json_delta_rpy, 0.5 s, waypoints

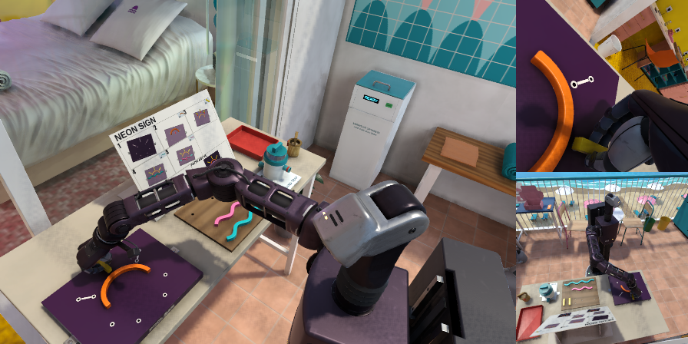R 640 -41 40, 14 -25 -96, 58 81 -13, 8, tips 9 20 105, 18 38 100, 4 45 104, -7 27 56, -16 28 53. Base. Camera 139 314 812, 21 -74 -64, -94 -33 8

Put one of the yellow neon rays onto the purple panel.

{"arm": {"position": {"x": -0.3, "y": 0.5, "z": 1.8}, "rotation": {"roll": -0.3, "pitch": 0.6, "yaw": 0.0}, "grip": 0.00, "thumb": {"thumb_x": 3.5, "thumb_y": 12.2, "thumb_z": -2.2}, "index": {"index_x": -1.3, "index_y": -8.3, "index_z": -5.0}, "middle": {"middle_x": 0.0, "middle_y": -0.9, "middle_z": -0.4}, "ring": {"ring_x": -0.8, "ring_y": 0.4, "ring_z": 0.8}, "little": {"little_x": 0.7, "little_y": 0.1, "little_z": -0.2}}, "base": {"forward": 0.0, "left": 0.2, "turn_left": 0.0}}
